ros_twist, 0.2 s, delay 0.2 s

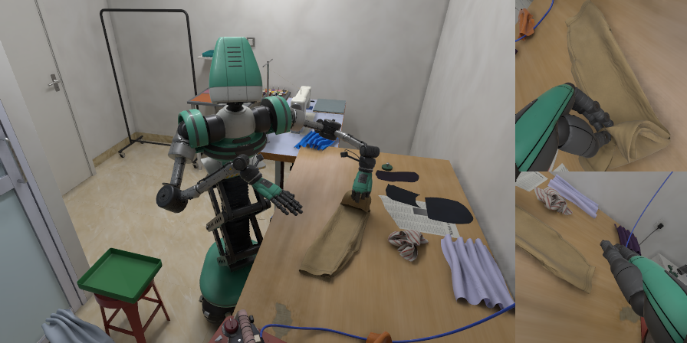R 466 -32 1005, 12 9 -99, 81 56 15, 30, tips 56 104 74, 27 144 97, 4 154 102, -18 145 98, -40 123 85. L 447 394 906, -17 21 -96, -60 76 27, 0, tips 13 -35 124, 24 -48 125, 6 -51 126, -11 -43 56, -22 -42 51. Base. Camera 1289 -510 1731, -77 38 -51, 45 89 -1

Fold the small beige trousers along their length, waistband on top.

right_twist: {linear: {x: 0.000, y: 0.000, z: 0.000}, angular: {x: 0.00, y: 0.00, z: 0.00}}
right_gripper: {position: 0.029}
right_thumb: {thumb_x: 0.000, thumb_y: 0.000, thumb_z: 0.000}
right_index: {index_x: 0.000, index_y: 0.000, index_z: 0.000}
right_middle: {middle_x: 0.000, middle_y: 0.000, middle_z: 0.000}
right_ring: {ring_x: 0.000, ring_y: 0.000, ring_z: 0.000}
right_little: {little_x: 0.000, little_y: 0.000, little_z: 0.000}
left_twist: {linear: {x: 0.040, y: -0.058, z: -0.048}, angular: {x: 0.17, y: 0.13, z: -0.01}}
left_gripper: {position: 0.000}
left_thumb: {thumb_x: 0.000, thumb_y: 0.000, thumb_z: 0.000}
left_index: {index_x: 0.000, index_y: 0.000, index_z: 0.000}
left_middle: {middle_x: 0.000, middle_y: 0.000, middle_z: 0.000}
left_ring: {ring_x: 0.000, ring_y: 0.000, ring_z: 0.000}
left_little: {little_x: 0.000, little_y: 0.000, little_z: 0.000}
cmd_vel: {linear: {x: 0.000, y: 0.000}, angular: {z: 0.00}}
